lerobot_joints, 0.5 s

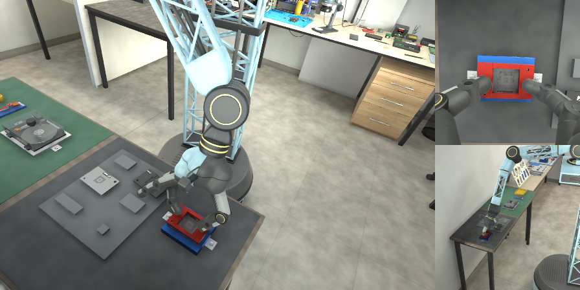R joints 5 97 40 80 63 -44 19, 739 239 55, 31 -9 -95, -18 -98 4, 45, tips 0 -36 169, 30 120 161, 0 32 171, -30 121 160. Torso joints 930. Camera 1052 370 572, -73 -21 -65, -36 93 11
{"j1.pos": 4.8, "j2.pos": 97.1, "j3.pos": 39.7, "j4.pos": 80.3, "j5.pos": 62.8, "j6.pos": -44.4, "j7.pos": 19.2, "grip.pos": 29, "thumb_x.pos": 0.0, "thumb_y.pos": -36.0, "thumb_z.pos": 169.0, "index_x.pos": 30.3, "index_y.pos": 120.2, "index_z.pos": 160.6, "middle_x.pos": 0.0, "middle_y.pos": 31.9, "middle_z.pos": 170.5, "ring_x.pos": -30.3, "ring_y.pos": 120.7, "ring_z.pos": 160.1, "t1.pos": 930.0}

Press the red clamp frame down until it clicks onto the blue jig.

{"j1.pos": 4.2, "j2.pos": 98.8, "j3.pos": 39.3, "j4.pos": 77.7, "j5.pos": 63.0, "j6.pos": -43.5, "j7.pos": 18.4, "grip.pos": 45, "thumb_x.pos": 0.0, "thumb_y.pos": -50.0, "thumb_z.pos": 169.6, "index_x.pos": 30.3, "index_y.pos": 124.5, "index_z.pos": 156.6, "middle_x.pos": 0.0, "middle_y.pos": 42.3, "middle_z.pos": 171.8, "ring_x.pos": -30.3, "ring_y.pos": 124.3, "ring_z.pos": 157.3, "t1.pos": 929.5}
